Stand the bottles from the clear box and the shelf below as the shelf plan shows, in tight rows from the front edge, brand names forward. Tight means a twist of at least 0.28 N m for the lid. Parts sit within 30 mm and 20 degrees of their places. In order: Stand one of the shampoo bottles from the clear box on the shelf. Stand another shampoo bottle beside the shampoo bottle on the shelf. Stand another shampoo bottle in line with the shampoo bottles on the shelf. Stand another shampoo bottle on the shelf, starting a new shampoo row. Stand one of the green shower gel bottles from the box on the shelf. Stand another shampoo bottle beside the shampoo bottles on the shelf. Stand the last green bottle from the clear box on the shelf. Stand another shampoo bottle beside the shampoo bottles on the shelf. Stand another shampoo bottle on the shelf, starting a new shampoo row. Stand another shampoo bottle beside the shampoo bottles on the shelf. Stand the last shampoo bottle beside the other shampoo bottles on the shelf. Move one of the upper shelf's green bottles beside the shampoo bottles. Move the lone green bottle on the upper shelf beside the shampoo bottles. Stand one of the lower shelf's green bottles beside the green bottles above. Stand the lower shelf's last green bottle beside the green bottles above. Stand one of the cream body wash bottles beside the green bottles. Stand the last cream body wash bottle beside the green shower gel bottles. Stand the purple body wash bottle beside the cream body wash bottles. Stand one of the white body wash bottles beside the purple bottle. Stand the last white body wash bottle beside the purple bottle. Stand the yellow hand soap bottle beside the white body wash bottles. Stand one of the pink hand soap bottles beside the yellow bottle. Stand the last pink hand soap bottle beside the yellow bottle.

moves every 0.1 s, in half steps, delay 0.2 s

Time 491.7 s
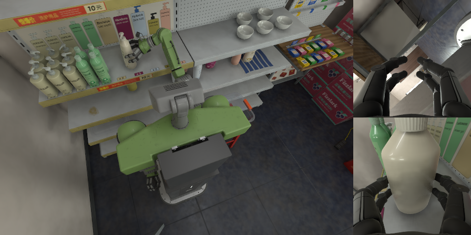C562 R426685462409538485483499599086t519451646i518553647m482553647r482446647e514702414 L458855279520519404565571527020t518518646i518482647m482482647r482518647e459775306

Rt500485500i500514499m500514500r500486500
Rt500487501i500513500m500513500r500487500
Rt500492500i500507500m500507500r500494500
hold
hold
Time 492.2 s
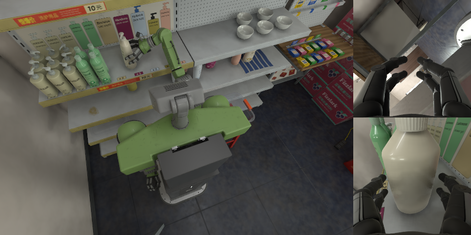C562 R426685462409538485483499599119t519433647i518568647m482568647r482430647e514702414 L458855279520519404565571527020t518518646i518482647m482482647r482518647e459775306

hold
hold
R501500496500512500500
R502502494500526500500
R502502492500542500500
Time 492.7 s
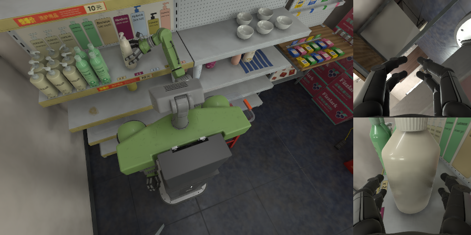C562 R426685462409538485484499599121t519432647i518569647m482569647r482431647e514704413 L458855279520519404565571527020t518518646i518482647m482482647r482518647e459775306

R501498490500552500500
R501498490500556500500
R498498491500556500500
R498498493500556500500
R498498493500554500500
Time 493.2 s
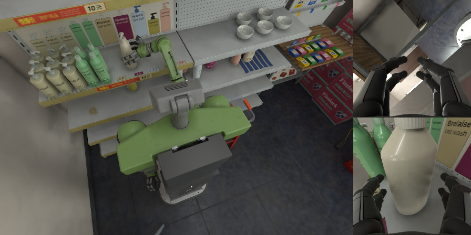C562 R426686462410538524525500597121t519432647i518569647m482569647r482431647e513717400 L459855279520519404565571527020t518518646i518482647m482482647r482518647e459775306

R498498493500552500500
R498500493500552500500
R498500493500552500500
R497500495501554498500
R495500494501556498500
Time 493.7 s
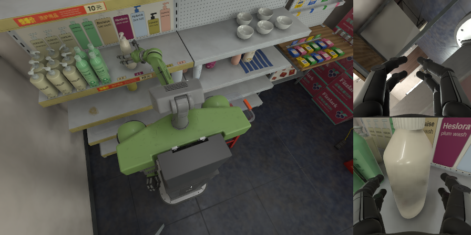C562 R426686461431538562567501574121t519432647i518569647m482569647r482431647e505720387 L458855279519519404565571527020t518518646i518482647m482482647r482518647e459775306

R493500494501558498500
R493500494501560498500
R493500496501562498500
R495498496501556498500
R497498497502548499500
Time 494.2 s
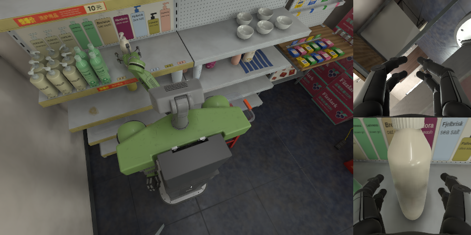C562 R425686461470538588595500532121t519432647i518569647m482569647r482431647e491714379 L458855279519519404565571527020t518518646i518482647m482482647r482518647e459775306

R501498498502530501500
R502498499500512500500
R504498499
hold
Rt500503500i500499500m500499500
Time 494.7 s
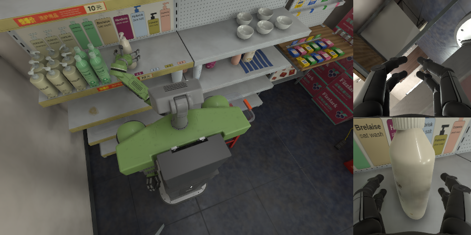C562 R425685461497538593600500504121t519432647i518569647m482569647r482431647e484707378 L458855279520519404565571527020t518518646i518482647m482482647r482518647e459775306

Rt500506500i500496500m500496500r500504500
Ri500496500
Ri500496500m500496500r500504500
Ri500496500m500496500r500503500
Rt500501500i500496500r500503500
Rt500502500i500496500m500496500r500503500
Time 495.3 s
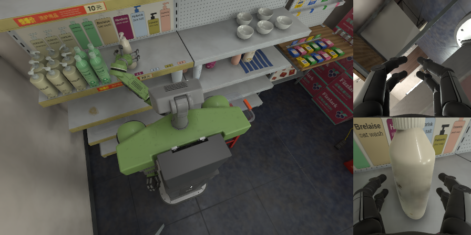C562 R425685461496538593600500504108t519438647i518562647m482562647r482437647e484707378 L458855279520519404565571527020t518518646i518482647m482482647r482518647e459775306

Rt500502500i500496500m500497500r500503500
Rt500503500i500496500m500497500r500503500
Ri500496500m500496500r500503500
Rt500503500i500496500r500503500
Rt500503500i500496500m500496500r500503500
Rt500503500i500496500m500496500r500503500
Rt500503500i500496500m500496500r500503500
Rt500503500i500496500m500496500r500503500
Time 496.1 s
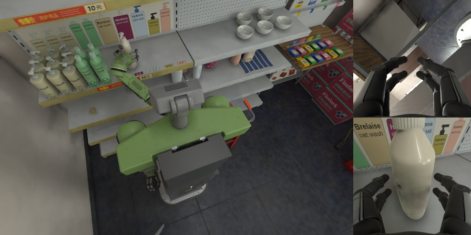C562 R425685461496538593600500504092t519445647i518553647m482554647r482444647e484707378 L458855279520519404565571527020t518518646i518482647m482482647r482518647e459775306

Rt500503500i500496500m500496500r500503500
Rt500503500i500496500m500496500r500503500
Rt500503500i500496500m500496500r500504500
Rt500503500i500495500m500496500
Rt500503500i500495500m500496500r500504500
Rt500503500i500495500m500496500r500504500
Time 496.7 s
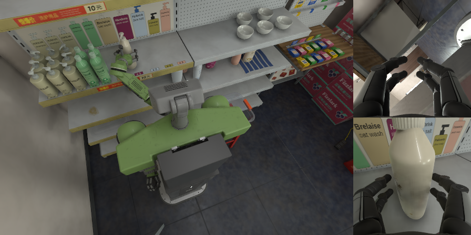C562 R425685461496538593600500504082t519449647i518547647m482548647r482448647e484707378 L458855279520519404565571527020t518518646i518482647m482482647r482518647e459775306

Rt500503500i500495500m500496500r500504500
Rt500503500i500495500m500496500r500504500
Rt500503500i500495500m500495500r500504500
Rt500503500i500495500m500495500r500504500
Rt500504500i500495500m500495500r500504500
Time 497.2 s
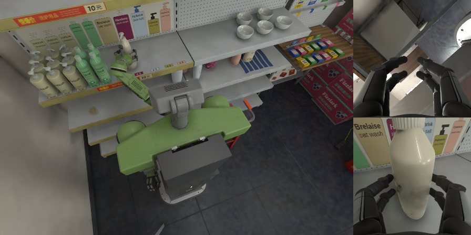C562 R425685461496538593600500504070t519454647i518540647m482543647r482454647e484707378 L458855279520519404565571527020t518518646i518482647m482482647r482518647e459775306

Rt500505500i500495500m500500499r500504500
Rt500505500i500499500m500501500r500505500
Rt500503499i500496499m500495499
Rt500514498i500478495m500476496r500521497
Rt500525495i500461487m500460489r500536490
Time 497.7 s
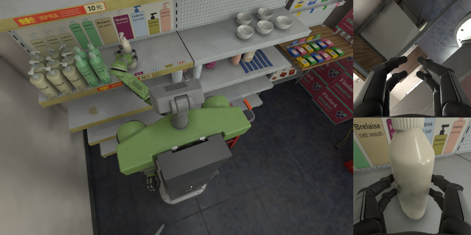C562 R425685461496538593600500504062t519459647i518537647m482542647r482458647e484707378 L458855279520519404565571527020t518518646i518482647m482482647r482518647e459775306

Rt500531492i500455482m500454484r500544485
Ri500457482m500456484
Ri500458483m500457485
hold
hold
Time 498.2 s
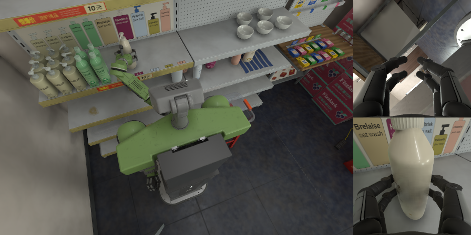C562 R425685461496538592600500504058t519460646i518534646m482538646r482460647e484707378 L458855279520519404565571527020t518518646i518482647m482482647r482518647e459775306

R503488497
R504474495
R507456490502494501500
R513442479502486501500
R522440467501472498500
R531448459497458495500
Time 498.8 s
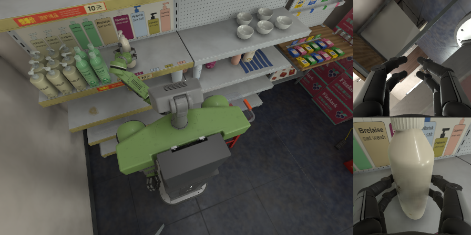C562 R425679460492538592600499509058t519460646i518534646m482538646r482460647e484705377 L458855279520519404566571527020t518518646i518482647m482482647r482518647e459775306

R531464465493450494500
R525478478491448495500
R520490489490448497500
R518494497490448499500e546508541
R518496503491448502500
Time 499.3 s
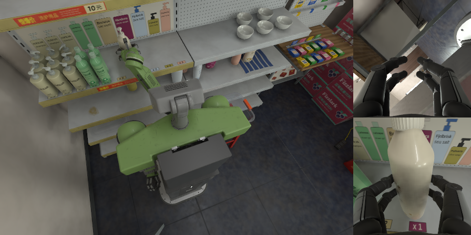C562 R430673452457544579587497550058t519460646i518534646m482538646r482460647e496708380 L458855279520519404565571527020t518518646i518482647m482482647r482518647e459775306

R517494507494448507500
R514494508493448508500
R514494510495448509500
R511494512497446510500
R508498515499444510500
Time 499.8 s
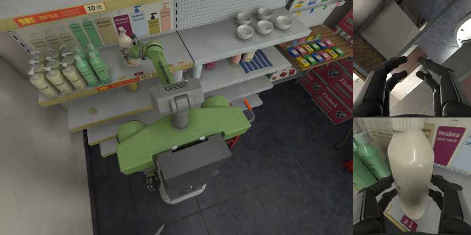C562 R432673454425545548555503583058t519460646i518534646m482538646r482460647e508708392 L458855279520519404565571527020t518518646i518482647m482482647r482518647e459775306

R499504518503442511500
R491512522505442510500
R485518523506448508500
R483518516507458506500
R488510507505476504500
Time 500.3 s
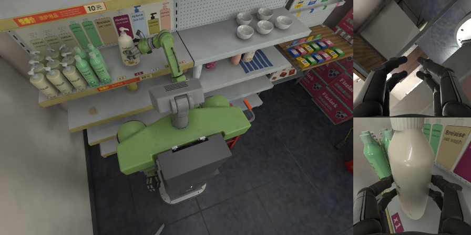C562 R429676458408539506508502600058t519460646i518534646m482538646r482460647e515705406 L458855279520519404565571527020t518518646i518482647m482482647r482518647e459775306

hold
hold
hold
hold
hold
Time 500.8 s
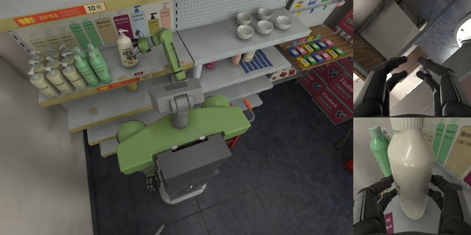C562 R427678458407537497497500600058t519460646i518534646m482538646r482460647e515704409 L458855279520519404565571527020t518518646i518482647m482482647r482518647e459775306

R488500498
R472504496
R456510495
R447510495502500499500
R445512496
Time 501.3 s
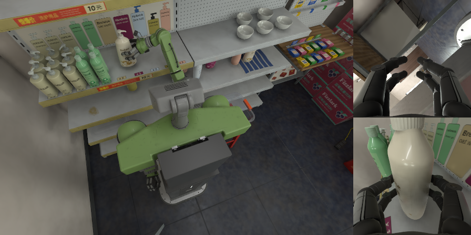C562 R422680459407538497497500600058t519460646i518534646m482538646r482460647e512703408 L458855279520519404565571527020t518518646i518482647m482482647r482518647e459775306

R447510495
R454508495
R462504495
R472502496
R482502497
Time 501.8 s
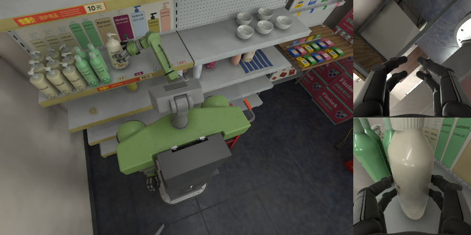C562 R408684458408539497497500600058t519460646i518534646m482538646r482460647e504701408 L458855279520519404565571527020t518518646i518482647m482482647r482518647e459775306

R493504496
R499504496
hold
R505498497
hold
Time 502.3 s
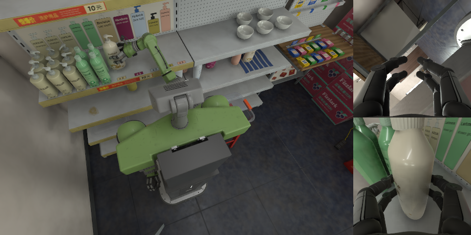C562 R405685458408538498497499600058t519460646i518534646m482538646r482460647e503702407 L458855279520519404565571527020t518518646i518482647m482482647r482518647e459775306

R504498499
R505494497
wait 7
Rt499529492i500460484m500459486r500542486
R503498497t500515498i500479495m500479496r500521496
Rt501500500i500500501m500500501r500500501
Rt500499500i500501500m500501500r500499500
Rt500498500i500501500m500501500r500499500
R502498499t500498500i500501500m500501500r500498500
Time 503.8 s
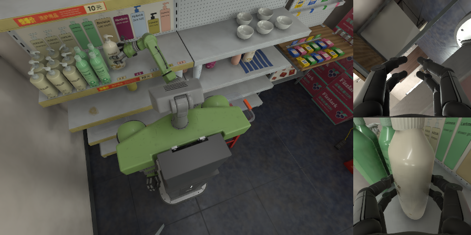C562 R405685458408538498497499600061t519459646i518536647m482540647r482458647e503702407 L458855279520519404565571527020t518518646i518482647m482482647r482518647e459775306

Rt500497500i500502500m500502500r500497500
Rt500496500i500510499m500506500r500495500
Rt500498500m500505499r500497499
Ri500507500m500503500r500499500
Ri500502500
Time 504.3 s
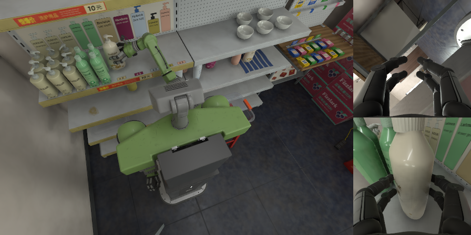C562 R405685458408538498497499600072t519454646i518542647m482544647r482454647e503702407 L458855279520519404565571527020t518518646i518482647m482482647r482518647e459775306

R513500500
R529500500
R550498500
R566494501
R586492498
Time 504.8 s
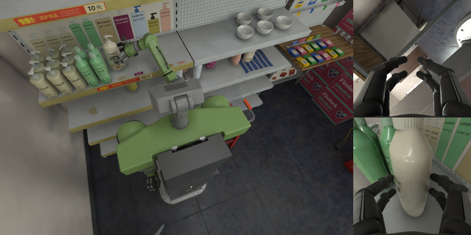C562 R408685458408538498497499600076t519454646i518546646m482546647r482454647e506704407 L458855279520519404565571527020t518518646i518482647m482482647r482518647e459775306

R603488491502498499500
R600488465509496498500
R584490429516492501500
R564498404523490501500
R554508401525490499500
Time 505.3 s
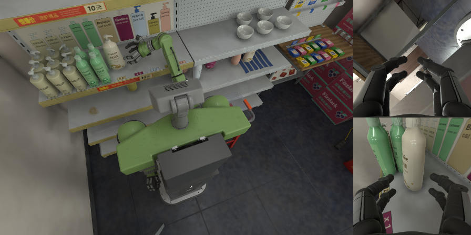C562 R431683454408538499496495600076t519454646i518546646m482546647r482454647e518712403 L459855279520519404565571527020t518518646i518482647m482482647r482518647e459775306

R549518406526492497500
R549528412526494497500
R547536418525496499500
R546542422523496499500
R543556425524496497500
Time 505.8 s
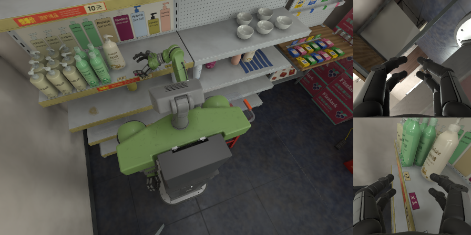C562 R445688430408538503491472596076t519454646i518546646m482546647r482454647e527727387 L458855279520519404565571527020t518518646i518482647m482482647r482518647e459775306

R542572429525496495500
R535594439521496494500
R524614455514496494500
R506628479506494495500
R493632502494496498500
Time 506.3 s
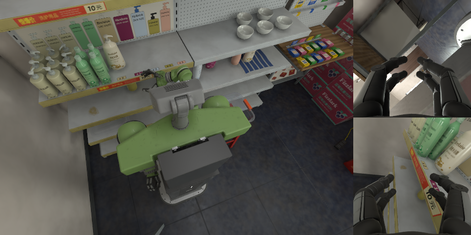C562 R455706413409539510489453588076t519454646i518546646m482546647r482454647e537746367 L459855279520519404565571527020t518518646i518482647m482482647r482518647e459775306

R482630526484500504500
R478626546474504509500
R476612568468510516500
R477600585465516521500
R482584601463522525500
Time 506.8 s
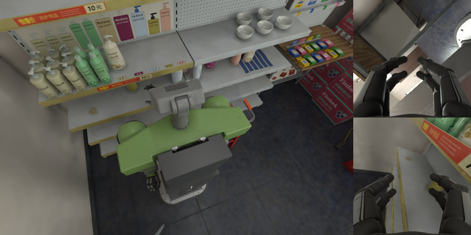C562 R452740418407537505491463593076t519454646i518546646m482546647r482454647e542759359 L459855279520519404565571527020t518518646i518482647m482482647r482518647e459775306

R489572614462524524500
R497556610467524521500
R501540596474524517500
R502524563484518512500
R502508528
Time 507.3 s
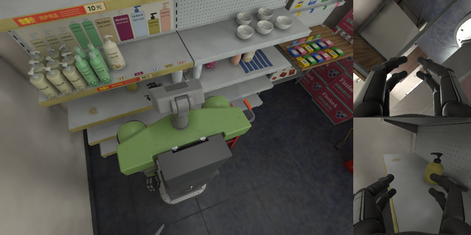C562 R448759445403521513512494599076t519454646i518546646m482546647r482454647e539762369 L458855279520519404565571527020t518518646i518482647m482482647r482518647e459775306

hold
hold
R501496498
hold
hold
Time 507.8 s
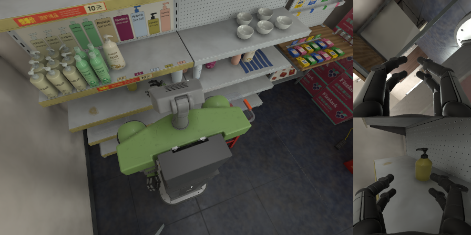C562 R449761451403518518518500598076t519454646i518546646m482546647r482454647e539762370 L459855279520519404565571527020t518518646i518482647m482482647r482518647e459775306

R499498498
hold
hold
hold
B496499500
B487496500
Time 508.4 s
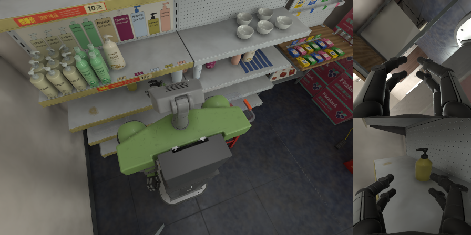C562 R448761451403518518518500598076t519454646i518546646m482546647r482454647e539762370 L458855279520519404565571527020t518518646i518482647m482482647r482518647e459775306

B475492500
R504492493499500502500 B462488500
R506492493 B451485500
B443483500
B439481500
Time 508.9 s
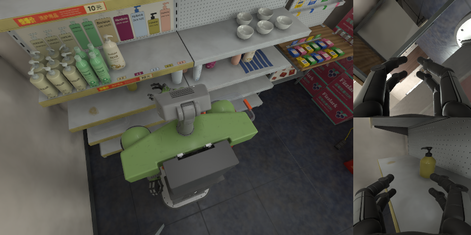C562 R457761439403518518518500598076t519454646i518546646m482546647r482454647e548762358 L468855266520519404565571527020t518518646i518482647m482482647r482518647e468775294

B438481500
B439481500
B443483500
B450484500
B459487500
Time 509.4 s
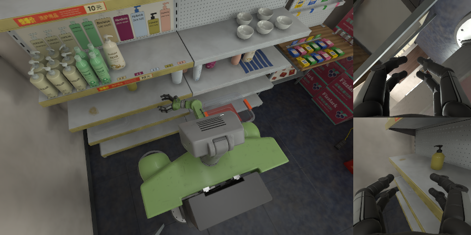C562 R478760412403517518518500598076t519454646i518546646m482546647r482454647e568762331 L488855240519519404565571527020t518518646i518482647m482482647r482518647e488775267

B470491500
B483495500
hold
hold
hold
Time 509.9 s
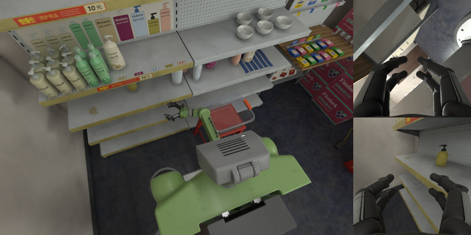C562 R487760400403517518518500598076t519454646i518546646m482546647r482454647e577762320 L496855228519519404565571527020t518518646i518482647m482482647r482518647e496775256

hold
hold
hold
hold
hold
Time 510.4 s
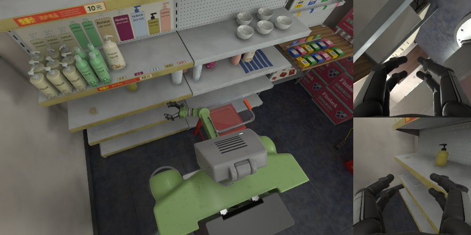C562 R486760401403518518518500598076t519454646i518546646m482546647r482454647e576762320 L496855228520519404565571527020t518518646i518482647m482482647r482518647e496775256

hold
B500498500
B500493500
B500487500
B500482500
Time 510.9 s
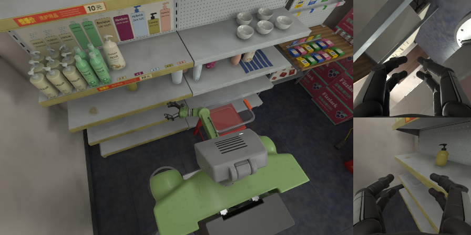C562 R486761401403518518518500598076t519454646i518546646m482546647r482454647e578762320 L497855229520519404566570527020t518518646i518482647m482482647r482518647e497775257

B500477500
B500471500
B499466500
B499462500
B499457500
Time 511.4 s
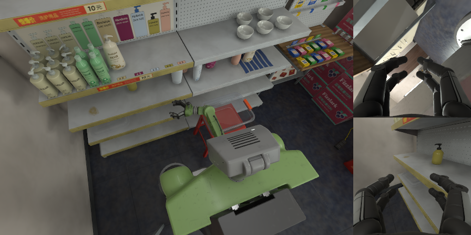C562 R499761406403518518518500598076t519454646i518546646m482546647r482454647e590762325 L509855233520519404566570527020t518518646i518482647m482482647r482518647e510775261

B500452500
B499448500
B499444500
B499440500
B499437500
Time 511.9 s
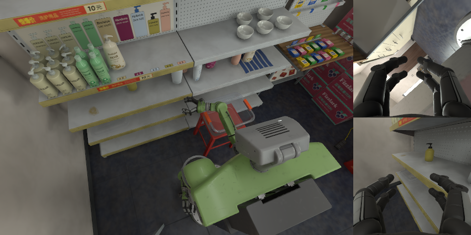C562 R523761414403518518518500598076t519454646i518546646m482546647r482454647e614762333 L533855241520519404565571527020t518518646i518482647m482482647r482518647e534775269

B499434500
B499432500
B499429500
B499427500
B499425500
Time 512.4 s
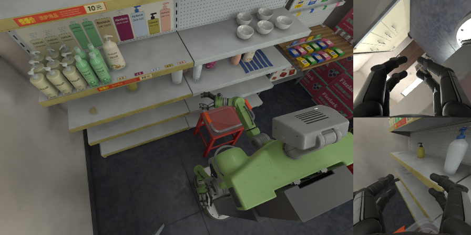C562 R556761425403518518518500598076t519454646i518546646m482546647r482454647e647762344 L566855252520519404565571527020t518518646i518482647m482482647r482518647e567775280

B499424499
B499423499
B499422500
B499423500
B499423500
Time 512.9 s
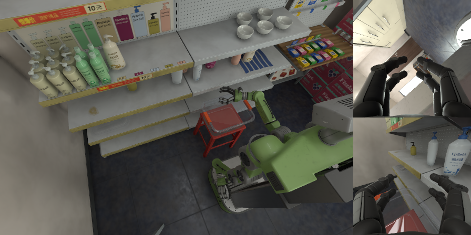C562 R594761438403518518518500598076t519454646i518546646m482546647r482454647e685762357 L604855265519519404565571527020t518518646i518482647m482482647r482518647e605775293

B499424500
B499424500
B499426500
B499428500
B499431500
